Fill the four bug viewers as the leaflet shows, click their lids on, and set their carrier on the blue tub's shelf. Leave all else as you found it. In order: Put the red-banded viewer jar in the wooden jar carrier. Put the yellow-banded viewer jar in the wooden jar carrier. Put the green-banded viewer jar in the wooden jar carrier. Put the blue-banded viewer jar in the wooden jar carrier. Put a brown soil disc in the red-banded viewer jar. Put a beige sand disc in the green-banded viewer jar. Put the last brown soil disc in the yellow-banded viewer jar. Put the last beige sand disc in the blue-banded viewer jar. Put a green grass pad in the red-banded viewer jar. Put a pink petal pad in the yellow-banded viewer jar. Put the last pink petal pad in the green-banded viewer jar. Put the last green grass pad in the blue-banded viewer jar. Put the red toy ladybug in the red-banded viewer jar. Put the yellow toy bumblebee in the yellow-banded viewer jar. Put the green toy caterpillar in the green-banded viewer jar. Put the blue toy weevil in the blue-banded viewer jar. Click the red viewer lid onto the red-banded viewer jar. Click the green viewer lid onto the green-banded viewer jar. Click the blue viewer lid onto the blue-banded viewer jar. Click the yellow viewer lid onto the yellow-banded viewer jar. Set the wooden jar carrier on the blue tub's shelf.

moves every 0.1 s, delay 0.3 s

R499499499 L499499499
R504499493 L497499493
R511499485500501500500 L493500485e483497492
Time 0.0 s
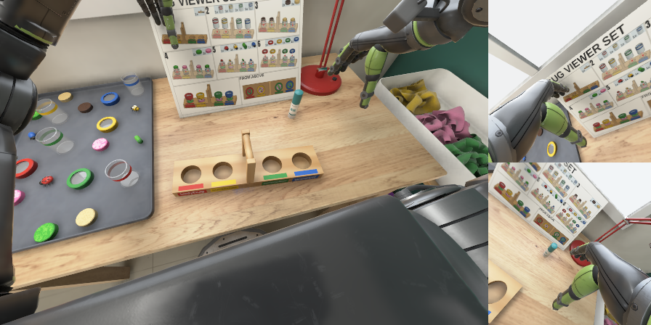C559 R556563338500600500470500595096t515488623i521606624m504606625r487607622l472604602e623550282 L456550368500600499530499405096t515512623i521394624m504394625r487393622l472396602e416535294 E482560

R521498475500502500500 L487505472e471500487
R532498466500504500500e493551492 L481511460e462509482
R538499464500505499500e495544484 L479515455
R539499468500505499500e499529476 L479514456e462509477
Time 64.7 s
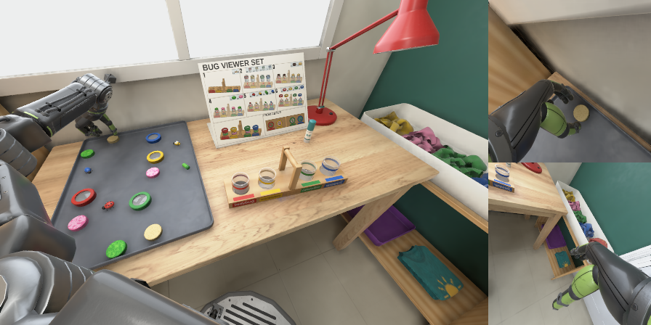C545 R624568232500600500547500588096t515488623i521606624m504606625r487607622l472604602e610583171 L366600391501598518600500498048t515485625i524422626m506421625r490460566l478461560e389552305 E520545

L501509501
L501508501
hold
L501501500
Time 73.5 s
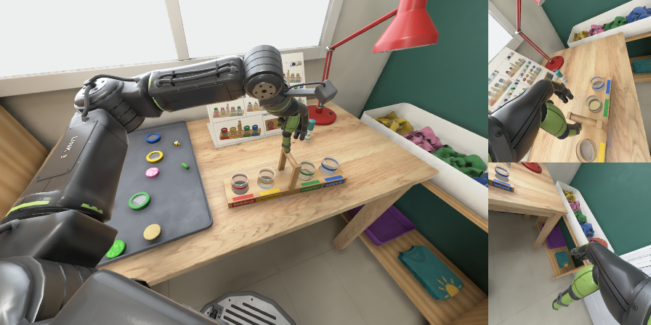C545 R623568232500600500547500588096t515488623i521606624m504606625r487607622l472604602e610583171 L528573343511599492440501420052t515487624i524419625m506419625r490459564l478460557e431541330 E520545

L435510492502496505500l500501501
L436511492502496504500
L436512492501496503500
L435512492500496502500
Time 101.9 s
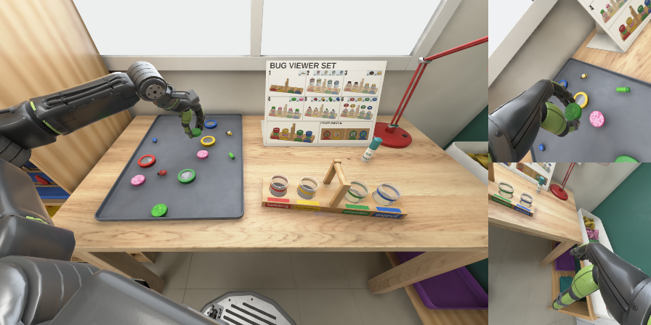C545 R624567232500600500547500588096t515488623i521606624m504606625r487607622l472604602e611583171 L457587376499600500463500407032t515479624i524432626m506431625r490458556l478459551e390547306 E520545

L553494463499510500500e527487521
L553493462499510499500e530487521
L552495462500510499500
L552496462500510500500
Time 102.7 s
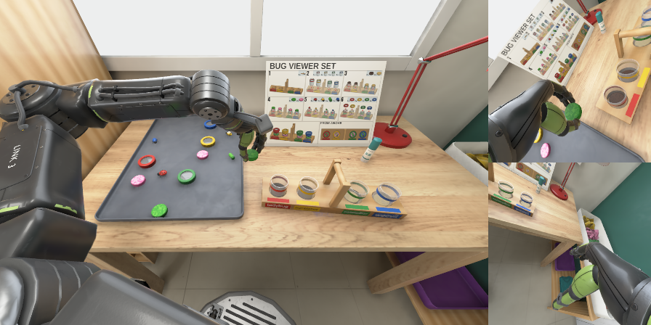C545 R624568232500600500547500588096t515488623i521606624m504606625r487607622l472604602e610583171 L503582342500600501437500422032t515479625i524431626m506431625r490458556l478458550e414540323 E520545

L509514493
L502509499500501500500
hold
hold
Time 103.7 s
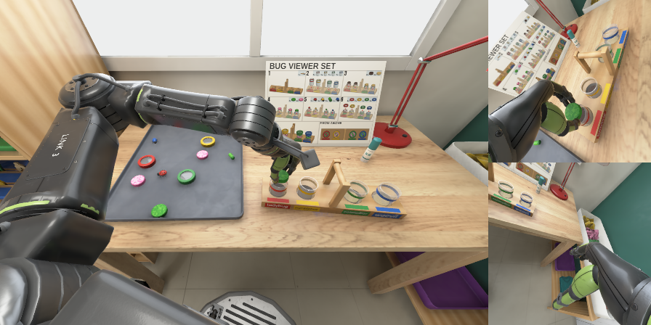C545 R623568232500600500547500588096t515488623i521606624m504606625r487607622l472604602e610583171 L523588328499600500428500431032t515479625i524431626m506431625r490458556l478458550e430540329 E520545

hold
L499503501
L499507501
L499509501
L499507501
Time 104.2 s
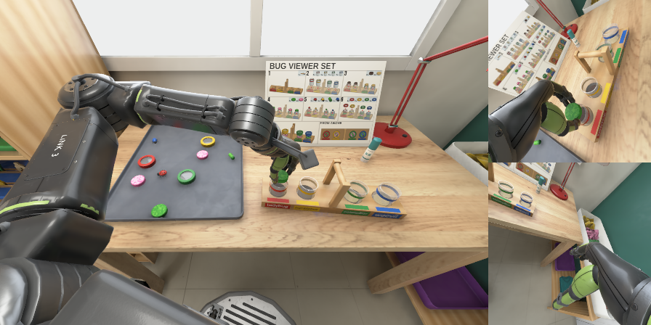C545 R623568232500600500547500588096t515488623i521606624m504606625r487607622l472604602e610583171 L523588328499600500428500431032t515479625i524431626m506431625r490458556l478458550e430540329 E520545

L499504501
L499501500t500488498m499505498r499499500
hold
hold
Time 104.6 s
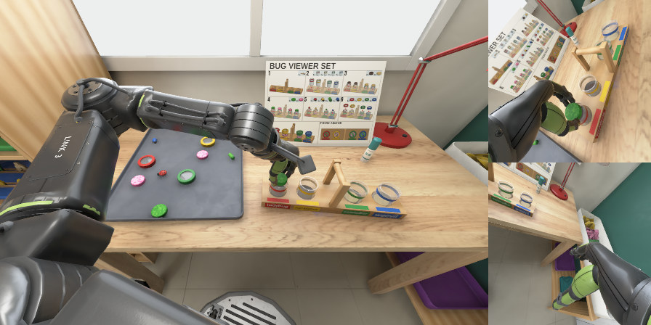C545 R623568232500600500547500588096t515488623i521606624m504606625r487607622l472604602e610583171 L523591328499600500428500431032t515479625i524431626m506431625r490458556l478458550e430542329 E520545

Lt501490498i499505499m500504499
Lt500497500i500502500m500501500
Lt500501500i500499500m500499500
L499498501t500503500i500497500m500497500
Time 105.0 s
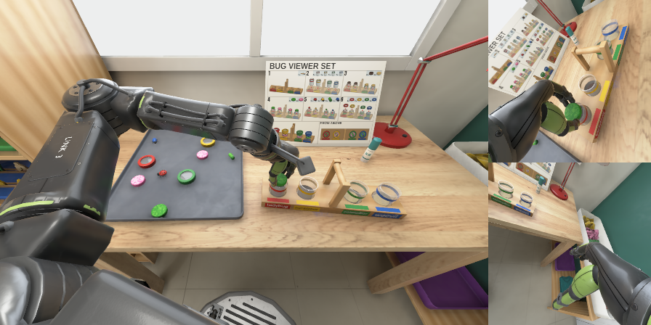C545 R623568232500600500547500588096t515488623i521606624m504606625r487607622l472604602e610583171 L523592328499600500428500431032t515479625i524431626m506431625r490457556l478458550e430542329 E520545

L497490502500499500500t500505500i500495500m500495500
L491482503500497500500t501509500i500489500m500490500r501502503l501502504
L476482506500492499500t500506500r501504505l500501503
L460486509499487499500t500502500i500495500r500501505l501502505
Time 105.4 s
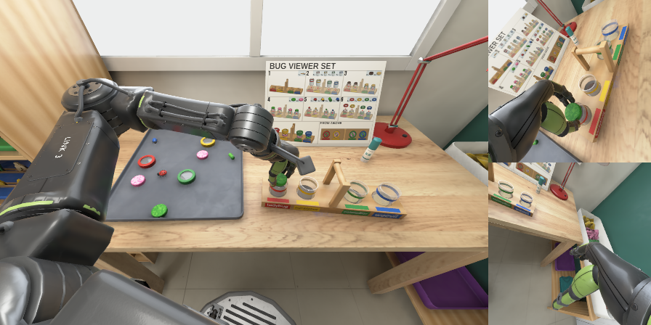C545 R623568232500600500547500588096t515488623i521606624m504606625r487607622l472604602e610583171 L522591328499600500428499431037t515481625i524429626m506428625r490457556l478458550e430542329 E520545

L446493512499483500500r500500503e456498482
L439499513500480500500r500500502l500500502e452502477
L436503514500479500500m501500500r500500502l500500502e450507472
L436505514499479501500r500500502e453510469
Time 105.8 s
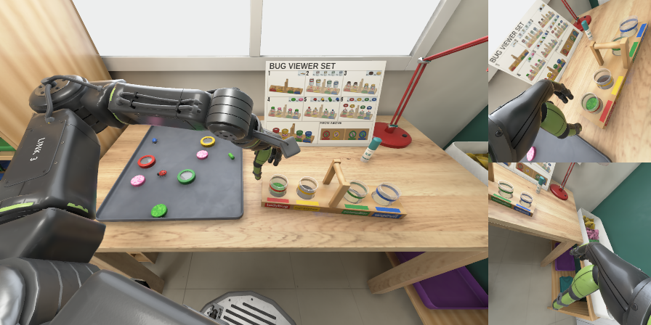C545 R623568232500600500547500588096t515488623i521606624m504606625r487607622l472604602e610583171 L510584331500600500439500421053t515488625i524420626m506419625r490459561l478460555e420539326 E520545

L436506513499478501500r500500502l500500502e456512466
L436506512500478500500r500500502l500500502e460514462
L436507511500478500500r500500502e463514459
L436509509499478501500
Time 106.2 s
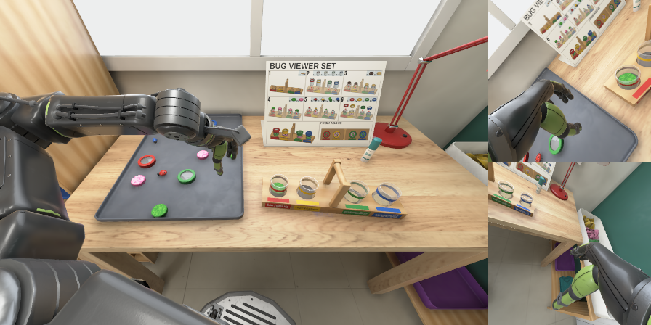C545 R624568232500600500547500588096t515488623i521606624m504606625r487607622l472604602e610583171 L482586336500600500467500406052t515487625i524420626m507419625r490459563l478461557e399542314 E520545

L436510507499478501500
L436512504500478501500
L437515501500478501500
L439517499500479501500
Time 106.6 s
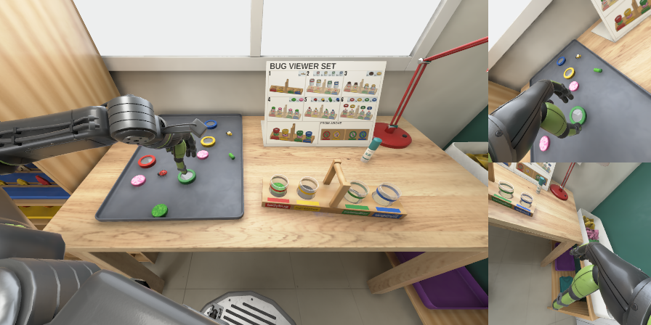C545 R624568232500600500547500588096t515488623i521606624m504606625r487607622l472604602e610583171 L454589340501600499500499400052t515487625i524420626m507419625r490460566l478461559e382548296 E520545

L446517498500481501500
L454516498500484500500e494508467
L468512498500488500500e496507477
L480507499500493501500e499504488
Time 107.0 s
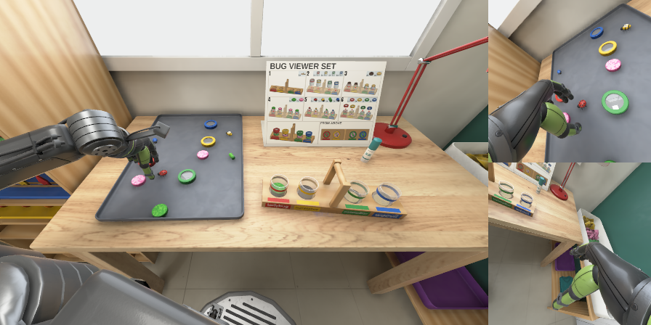C545 R624567232500600500547500588096t515488623i521606624m504606625r487607622l472604602e610583171 L427596340501600500532499405052t515487625i524420626m507419625r490460566l478461559e373554275 E520545

L491503500500497501500
hold
hold
hold
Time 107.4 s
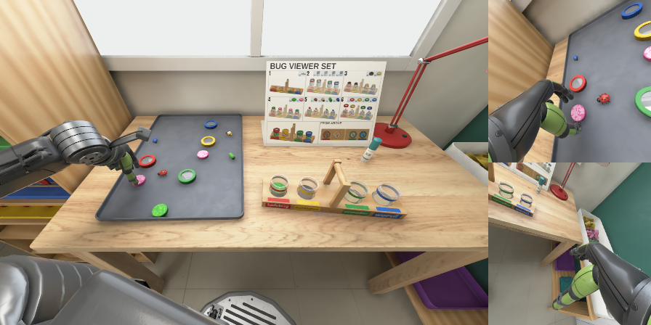C545 R624567232500600500547500588096t515488623i521606624m504606625r487607622l472604602e611583172 L415600339501600500546500411052t515487625i524420626m507419625r490460566l478461559e371557264 E520545

hold
L501500501
L502500501
hold
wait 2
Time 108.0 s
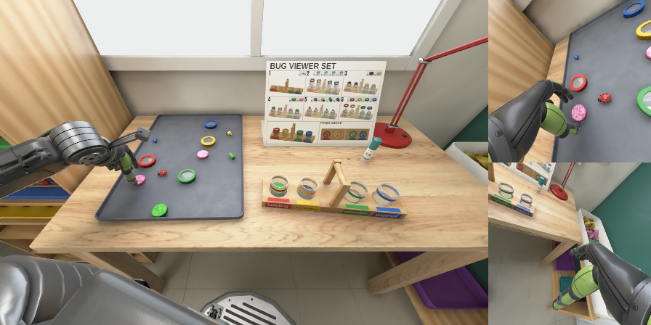C545 R624567232500600500547500588096t515488623i521606624m504606625r487607622l472604602e611583172 L415600339500600500546500411052t515487625i524420626m507419625r490460566l478461559e370557264 E520545

L500507501
L499514501
L499516501
L500515501
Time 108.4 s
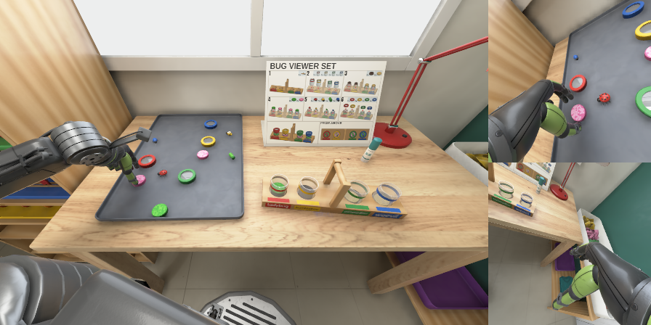C545 R624567232500600500547500588096t515488623i521606624m504606625r487607622l472604602e611583172 L415600339500600500546500411052t515487625i524420626m507419625r490460566l478461559e370557264 E520545

L501509501
hold
hold
hold
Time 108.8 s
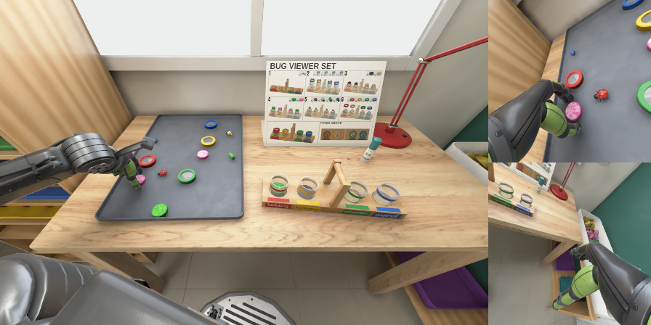C545 R624567232500600500547500588096t515488623i521606624m504606625r487607622l472604602e611583172 L415607339500600500546499411052t515487625i524420626m507419625r490460566l478461559e370556264 E520545

Lt500495500i500506500m500505500
hold
Lt500495500i500506500m500505500
Lt500495500i500507500m500505500
Lt500495500i500507500m500505500
Lt500495500i500507500m500505500
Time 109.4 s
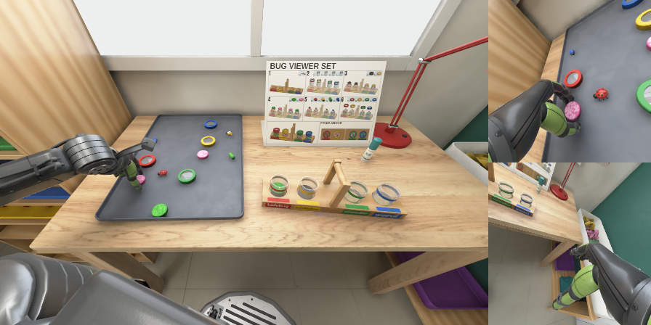C545 R624567232500600500547500588096t515488623i521606624m504606625r487607622l472604602e611583172 L415607339500600500546500411047t515485625i524423626m507422625r490460566l478461559e370556264 E520545

Lt500499499i500502499m500505500
L500498501m500502500
L502490501t501493499i499505499m500501499l501500500
L507481501500501500500t501487498i499507499m500502499r500500498l501500498
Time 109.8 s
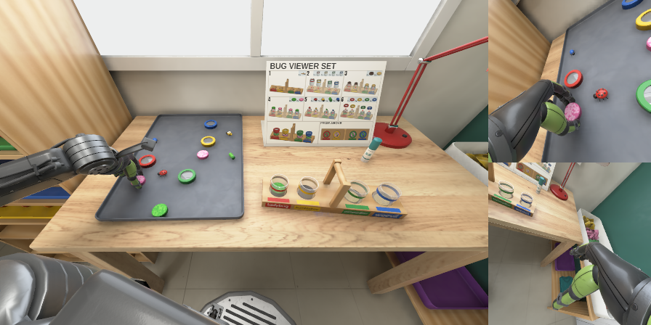C545 R624567232500600500547500588096t515488623i521606624m504606625r487607622l472604602e611583172 L415607339500600500546500411035t515480625i524431626m507429625r490460566l478461559e370556264 E520545

L521475503500505500500t501486498i499508499m499504499r500500497
L536472505500510501500t501488498l501500497
L550476506500513501500m500505498r500500497
L558483505499515500500t501488498i499508498r500500497l500500498
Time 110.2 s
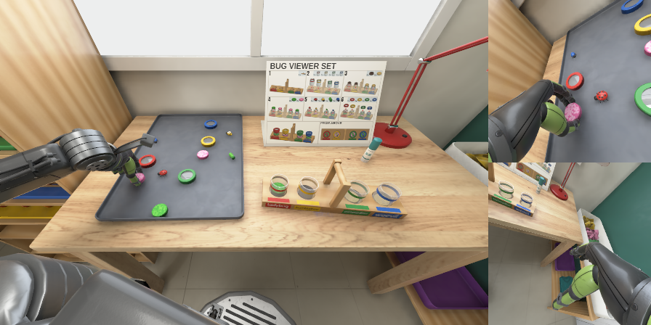C545 R624567232500600500547500588096t515488623i521606624m504606625r487607622l472604602e611583172 L416603339501600500546500411033t515479625i524432626m507430625r490460565l479461559e371556265 E520545

L561487505499516500500l500500498
L563489504500516500500t501486498i499508498r500500497l500500498e526485551
L563490502500516499500t502486497l500499498e532482549
L562490500500516499500r500499497l500499498
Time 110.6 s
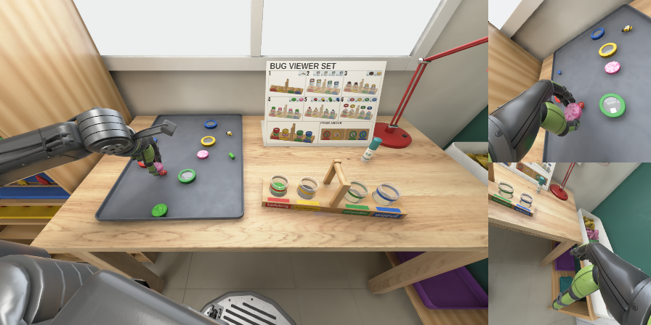C545 R624567232500600500547500588096t515488623i521606624m504606625r487607622l472604602e611583171 L436593341500600500529500404032t515479625i524432626m506430625r490460561l479460556e375553282 E520545

L562491497500516500500l500499498
L563492496500516500500
L563492495500516499500r499499499l500499499
L561492492500516499500e547485529
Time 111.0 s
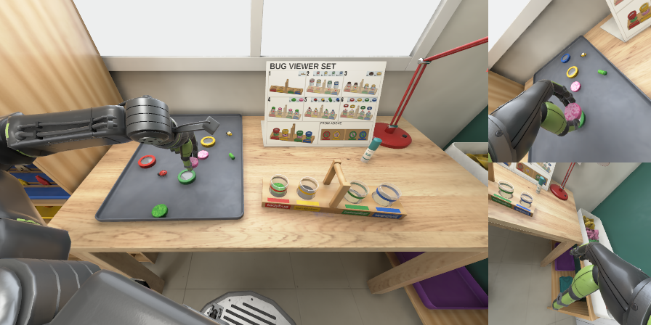C545 R624568232500600500547500588096t515488623i521606624m504606625r487607622l472604602e610583171 L463589342500600500504500400032t515478625i524432626m507430625r491459558l479460553e388546304 E520545

L561491490500516500500
L561491488500516500500r500499499
L560493486500516499500
L560494486500516499500e551492513
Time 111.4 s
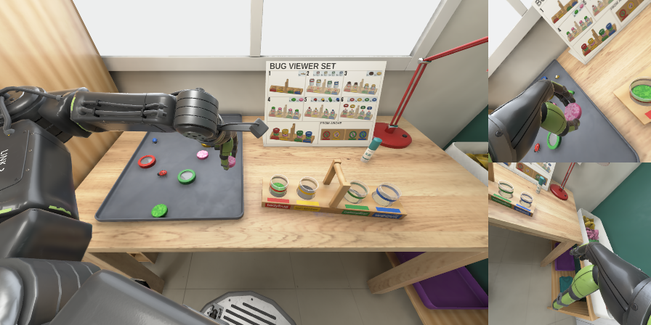C545 R624568232500600500547500588096t515488623i521606624m504606625r487607622l472604602e610583171 L491585339499600500480500402032t515478625i524432626m507430625r490458557l478459551e409540320 E520545

L559495485500515499500e552492509
L557497483500515499500e550496506
L550504485500513499500e545501503
L540510488500510499500
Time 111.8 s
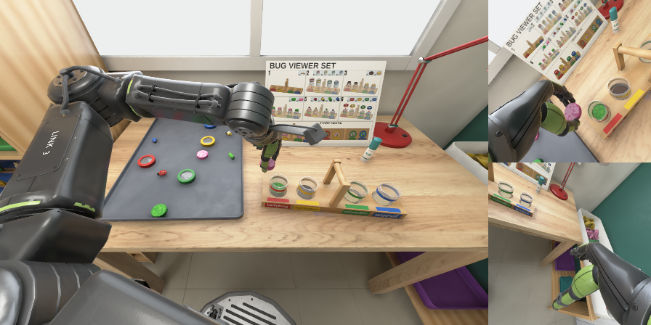C545 R623567232500600500547500588096t515488623i521606624m504606625r487607622l472604602e610583171 L518582333499600500457499410032t515478625i524432626m507430625r490458556l478458551e432535329 E520545

L523513494500506499500
L509513498500503499500
L501509500
hold
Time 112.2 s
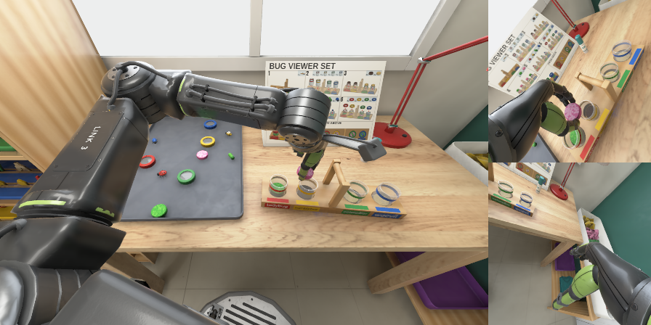C545 R623568232500600500547500588096t515488623i521606624m504606625r487607622l472604602e610583171 L540584326499600500440499420032t515478625i524432626m507430625r490458556l478458551e451535331 E520545

hold
hold
hold
hold
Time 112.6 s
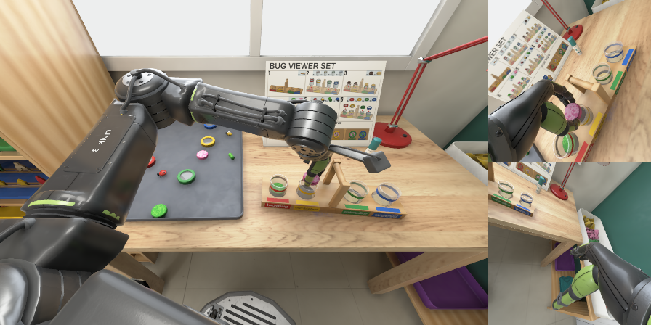C545 R623568232500600500547500588096t515488623i521606624m504606625r487607622l472604602e610583171 L543588325500600500438500421032t515478625i524432626m507430625r490458556l478458551e454538331 E520545

L497499501
hold
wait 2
L501504499
L501509499
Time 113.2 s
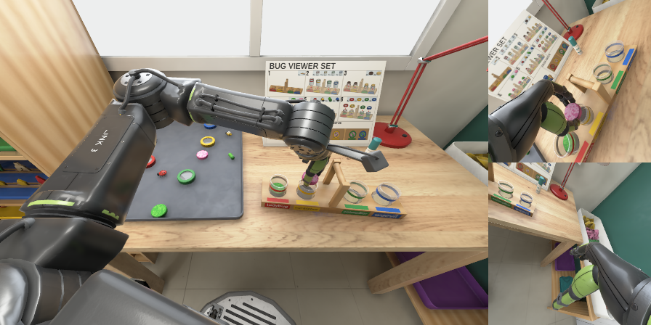C545 R623568232500600500547500588096t515488623i521606624m504606625r487607622l472604602e610583171 L542588326500600500438500421032t515478625i524432626m507430625r490458556l478458551e453538331 E520545

L500510500
L500507501
hold
L499501500
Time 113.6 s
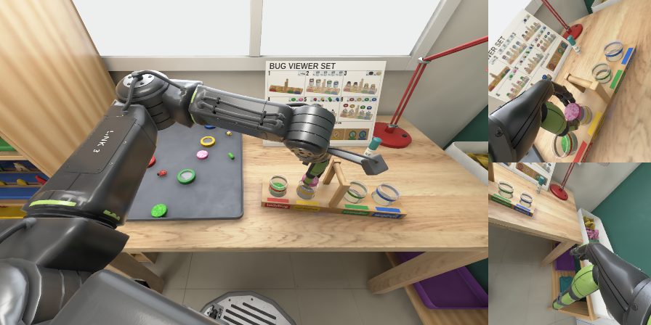C545 R623568232500600500547500588096t515488623i521606624m504606625r487607622l472604602e610583171 L542589325500600500438500421032t515478625i524432626m507430625r490458556l478458551e454539331 E520545

hold
hold
Lt502490498i499507498m500504499
Lt501497500i499502500m500501500
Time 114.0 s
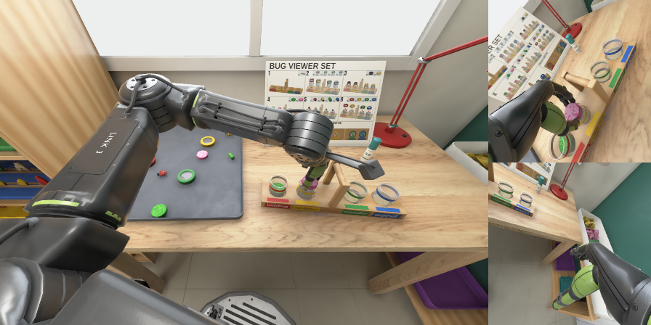C545 R623568232500600500547500588096t515488623i521606624m504606625r487607622l472604602e610583171 L543592325500600500438500421032t515478624i525432626m507430625r490458556l478458551e454540331 E520545

Lt500501500i500499500m500499500
L499498501t499503500i500497500m500497500
L498490502t500505500i500495500m500495500
L494482504t500509499i500487499m500490500r500500503l500501501
L481481510500501500500t500506500i499490499m500493500r500501504l501502505
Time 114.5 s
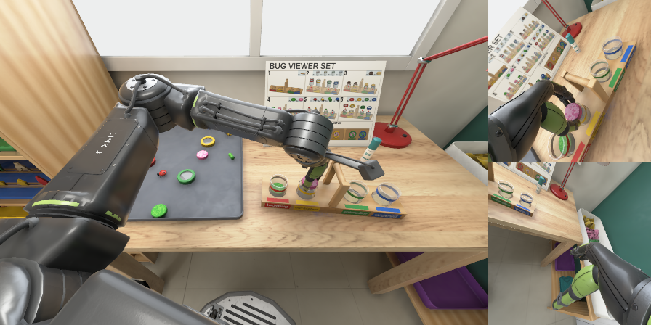C545 R623568232500600500547500588096t515488623i521606624m504606625r487607622l472604602e610583171 L542592325500600500438500421034t515480625i524431626m507430625r490458556l478458551e454540331 E520545

L468486517500502500500t500502500i499495499r500502507l500501504e463495499
L455495524500503500500r500500504l500501502e447502497
L446502529500503500500r500500503l500500502e440507492
L443506531500503500500r500500502
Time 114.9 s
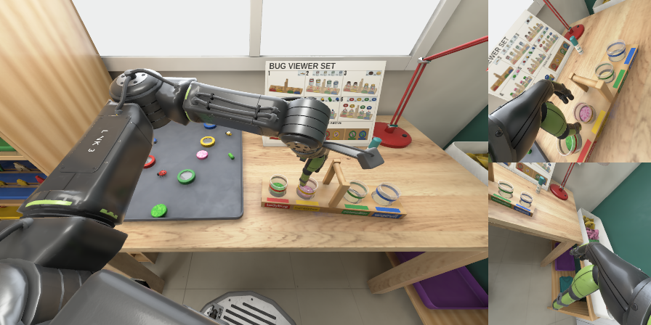C545 R623568232500600500547500588096t515488623i521606624m504606625r487607622l472604602e610583171 L539586327500600500438500422052t515487624i524420625m507420625r490458559l478460553e449538331 E520545

L442506531500503500500r500500502
L443507530500503500500r500500502l500500502
L443509531500503500500
L443510531500503500500r500501501e453510471
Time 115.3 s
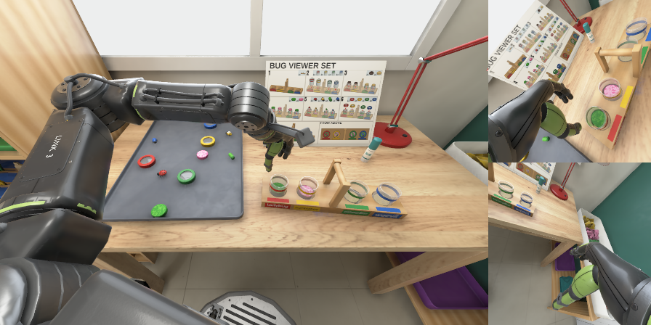C545 R623567232500600500547500588096t515488623i521606624m504606625r487607622l472604602e610583171 L517586339500600500434500424052t515487625i523419625m507420625r490459564l478460557e424540328 E520545

L443511531500503500500l501500501
L444513531500503501500
L445517529500503501500
L451517526500503500500l500501501
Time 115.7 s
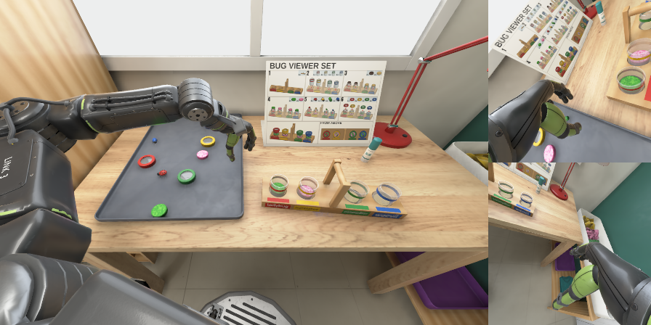C545 R624568232500600500547500588096t515488623i521606624m504606625r487607622l472604602e610583171 L492590352500600500431500428052t515487625i523419625m507420625r490459566l478460558e401547316 E520545

L459515522500503500500
L472511516
L482508510
L492503505
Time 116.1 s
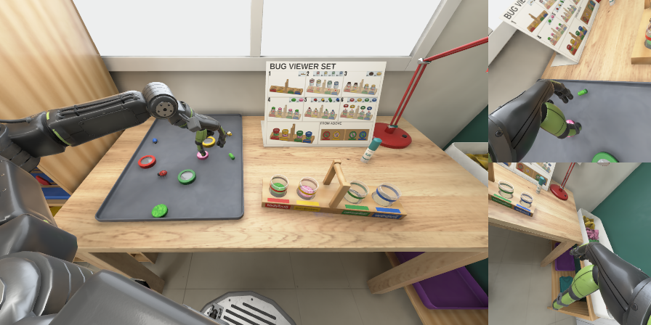C545 R624568232500600500547500588096t515488623i521606624m504606625r487607622l472604602e610583171 L469597364500600500428500431052t515487625i523419625m507420625r490460566l479461559e389551305 E520545

hold
L500500501
hold
hold
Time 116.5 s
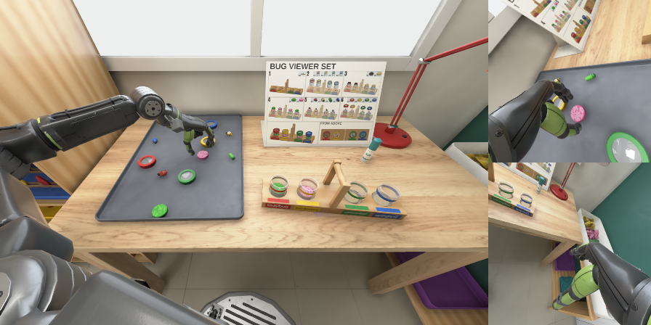C545 R624568232500600500547500588096t515488623i521606624m504606625r487607622l472604602e610583171 L461600369500600500426500432052t515487625i523419625m507420625r490460566l479461560e387553302 E520545

L501500501500501500500
L501504501
L501512501
L501517501
L500518502
L500514501
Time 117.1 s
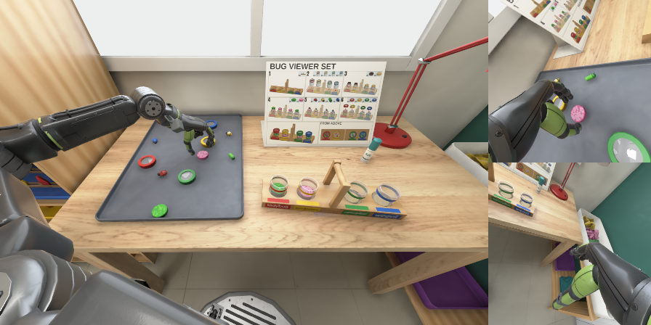C545 R624568232500600500547500588096t515488623i521606624m504606625r487607622l472604602e610583171 L461601369500600500426500433052t515487625i523419625m507420625r490460566l479461560e387553303 E520545

hold
hold
hold
hold
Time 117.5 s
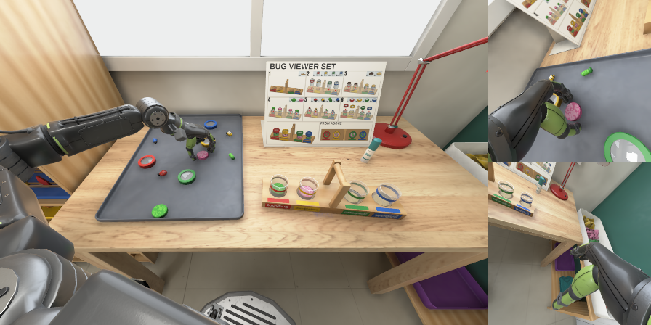C545 R624568232500600500547500588096t515488623i521606624m504606625r487607622l472604602e610583171 L461607370500600500426500433052t515487625i523419625m507420625r490460566l479461560e387555303 E520545

hold
L501500501
hold
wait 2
Lt500495500i500505500m500505500
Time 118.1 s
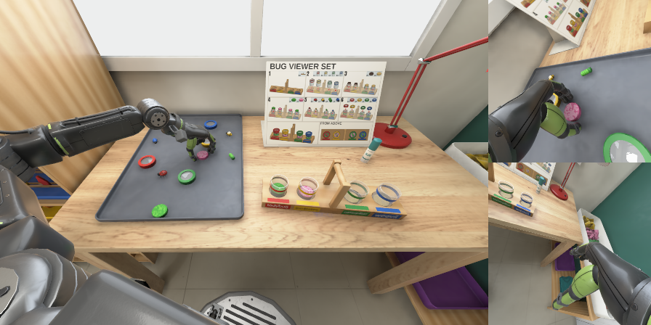C545 R624568232500600500547500588096t515488623i521606624m504606625r487607622l472604602e610583171 L461608370500600500426500433052t515487625i523419625m507420625r490460566l479461560e387555303 E520545

hold
Lt500495500i500505500m500505500
Lt500495500i500504500m500505500
Lt500496500i500504500m500505500
Lt500495500i500504500m500505500
Lt500495500i500504500m500505500
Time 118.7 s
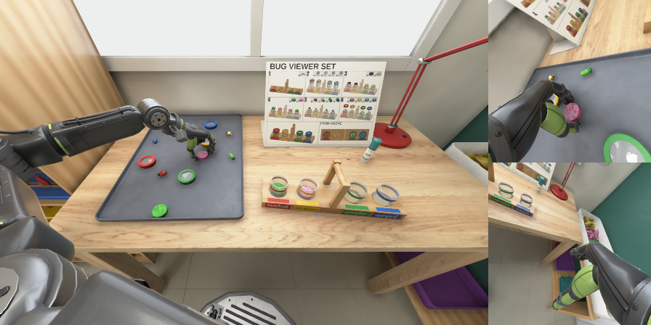C545 R624568232500600500547500588096t515488623i521606624m504606625r487607622l472604602e610583171 L461608370500600500426500433043t515483625i523424625m507425625r490460566l479461560e387555303 E520545

L501498500t500499500i500504501m499500500
L502490499i500504501
Re500500499 L506480498i500505500e501492502
L519472493t500494499i500502499m500503499
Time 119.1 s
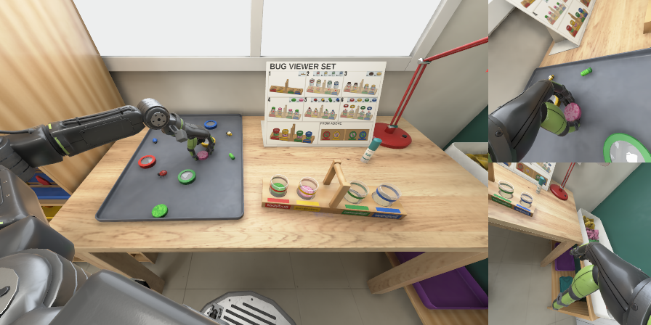C545 R624568232500600500547500588096t515488623i521606624m504606625r487607622l472604602e610583171 L461608370500600500426500433035t515480625i523429625m507430626r490460566l479461560e387555303 E520545

L533466488t501489498i500503499m500505499r500500498l500499498
L546468483t501486497i499504498m500506498r500500497l501500497
L553472480t501486497i499506498r500500497l501499497
L557475479t501489498i499505499r500500497l501499497e530484526
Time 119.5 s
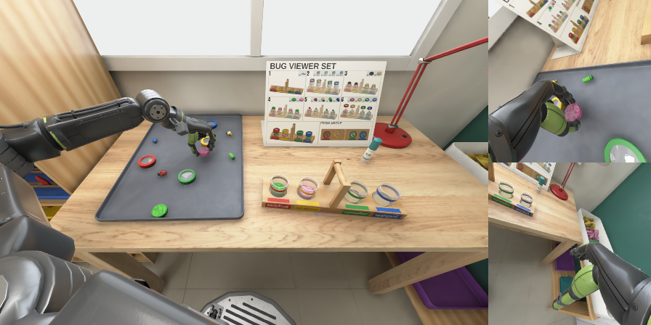C545 R624568232500600500547500588096t515488623i521606624m504606625r487607622l472604602e610583171 L465600368500600500426500433035t515481625i524432626m506430625r490460566l479461560e388552304 E520545

L557477478500501500500t501488498i499506499r500500497
L557479478t501489498m500505499r500500497l500500498
L557481478t501491499i500505499m500504499r500500497l500500498
L557480478l500500498
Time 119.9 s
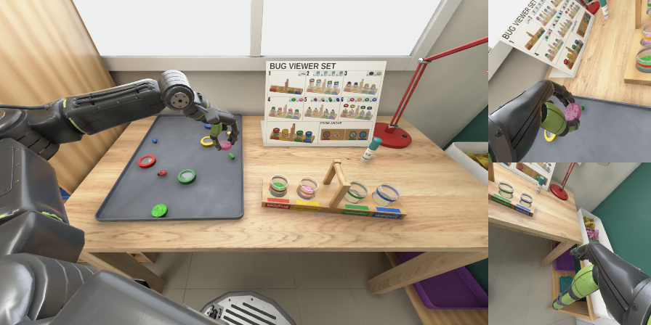C545 R624568232500600500547500588096t515488623i521606624m504606625r487607622l472604602e610583171 L484589361500600500426500433032t515478624i524431625m506430625r490460563l479460557e399547314 E520545

L557481477500501500500r500499498l500499498e552479517
L558482477i499504499l500499498
L558483477
L558484477500501499500r499499499l500499499
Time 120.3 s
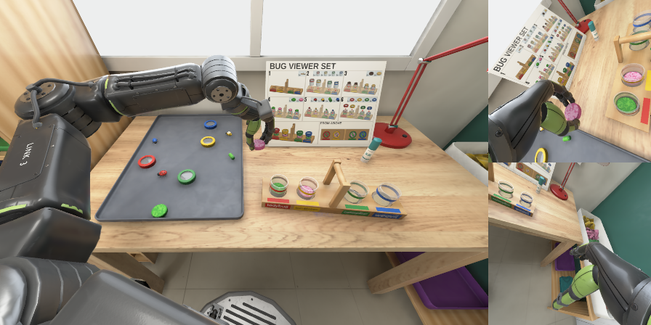C545 R624568232500600500547500588096t515488623i521606624m504606625r487607622l472604602e610583171 L512579349499600500425500433033t515479625i524431625m506430625r490460559l479460553e418540325 E520545

L557486477e558484499
L558491476500501499500e560485494
L558498475t500490498i499505499m500505499r500499499
L555511475500502499500t500488498i499506499
